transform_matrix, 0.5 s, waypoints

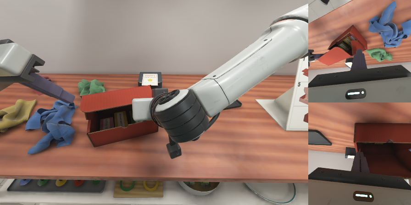R 475 -100 111, 81 -1 -58, 9 99 10, 2. L 484 131 178, 35 -35 -87, 49 86 -15, 0. Base. Camera 150 -23 395, 74 -21 -64, -28 -96 0
right matrix: -0.575 0.085 0.814 0.475 0.128 0.992 -0.014 -0.100 -0.808 0.096 -0.581 0.111; gripper: 0.002
left matrix: -0.796 0.492 0.354 0.484 0.374 0.858 -0.351 0.131 -0.476 -0.147 -0.867 0.178; gripper: 0.000
base: 0.000 0.000 0.000

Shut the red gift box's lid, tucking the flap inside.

right matrix: -0.607 0.089 0.790 0.476 0.130 0.991 -0.012 -0.102 -0.784 0.095 -0.614 0.103; gripper: 0.014
left matrix: -0.630 0.774 0.066 0.509 0.571 0.519 -0.636 0.050 -0.526 -0.363 -0.769 0.172
